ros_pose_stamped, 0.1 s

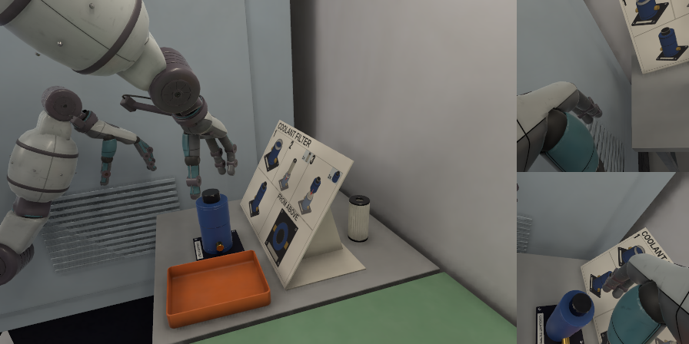R 692 -436 217, 0 -1 -100, 91 42 -1, 112, tips 21 -8 153, 30 124 155, 6 124 154. L 642 -74 161, 0 0 -100, -100 0 0, 119, tips 21 14 152, 30 -130 154, 6 -130 154. Base. Camera 332 -1002 481, 62 70 -36, 73 -68 -7
right_pose: {position: {x: 0.6925, y: -0.4360, z: 0.2169}, orientation: {x: 0.538, y: 0.843, z: -0.004, w: 0.000}}
right_gripper: {position: 0.1121}
right_thumb: {thumb_x: 0.0211, thumb_y: -0.0083, thumb_z: 0.1531}
right_index: {index_x: 0.0298, index_y: 0.1241, index_z: 0.1548}
right_middle: {middle_x: 0.0058, middle_y: 0.1242, middle_z: 0.1545}
left_pose: {position: {x: 0.6425, y: -0.0740, z: 0.1611}, orientation: {x: -0.707, y: 0.707, z: 0.000, w: 0.002}}
left_gripper: {position: 0.1190}
left_thumb: {thumb_x: 0.0214, thumb_y: 0.0135, thumb_z: 0.1519}
left_index: {index_x: 0.0299, index_y: -0.1296, index_z: 0.1536}
left_middle: {middle_x: 0.0058, middle_y: -0.1301, middle_z: 0.1545}
base: {forward: 0.0000, left: 0.0000, turn_left: 0.000}

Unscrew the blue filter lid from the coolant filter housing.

right_pose: {position: {x: 0.7180, y: -0.3997, z: 0.2119}, orientation: {x: 0.533, y: 0.846, z: 0.001, w: 0.001}}
right_gripper: {position: 0.1118}
right_thumb: {thumb_x: 0.0214, thumb_y: -0.0080, thumb_z: 0.1528}
right_index: {index_x: 0.0299, index_y: 0.1236, index_z: 0.1549}
right_middle: {middle_x: 0.0058, middle_y: 0.1239, middle_z: 0.1545}
left_pose: {position: {x: 0.6426, y: -0.0733, z: 0.1609}, orientation: {x: -0.707, y: 0.707, z: -0.001, w: 0.001}}
